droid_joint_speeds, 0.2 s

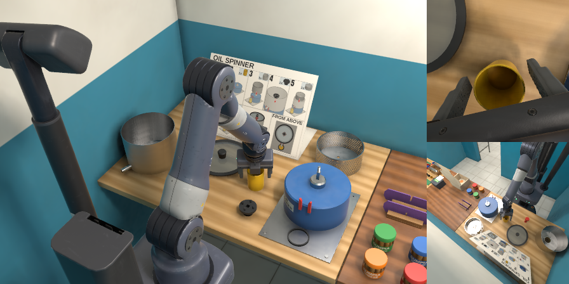R joints 5 35 107 21 26 -50, 486 -1 48, 26 13 -96, 45 -89 0, 80. Torso joints 474. Base. Camera -459 -487 1065, 64 43 -63, 51 -86 -7

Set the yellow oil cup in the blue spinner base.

[-0.01, 0.00, -0.01, -0.02, 0.01, 0.02, 0.64, 0.000, 0.000, 0.000, 0.00]
